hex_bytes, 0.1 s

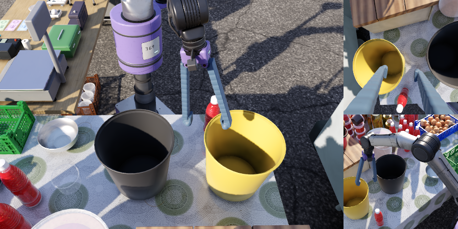R 122 742 625, 19 98 -6, -94 20 27, 110. Camera 1086, 0 75 66, 100 0 0

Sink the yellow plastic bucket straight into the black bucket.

7FC80A8578008008006C5
